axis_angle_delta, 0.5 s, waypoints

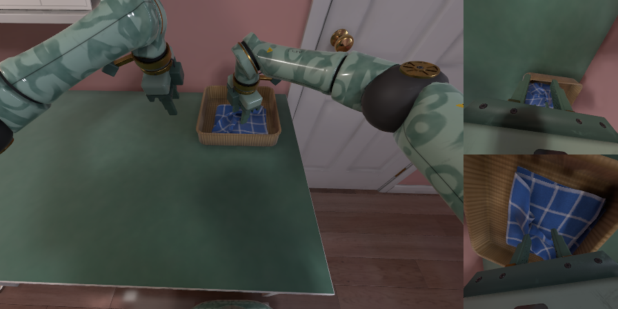R 662 -27 55, 22 7 -97, -85 -48 -23, 41. L 589 149 155, 27 0 -96, 96 1 27, 41. Base. Head 0 52. Camera 180 0 457, 62 0 -78, 0 -100 0

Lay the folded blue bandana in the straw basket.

right position: 0.2 1.2 -0.6; rotation: -0.40 0.02 0.92 22.4; gripper: 3.8
base: 0.0 0.0 0.0
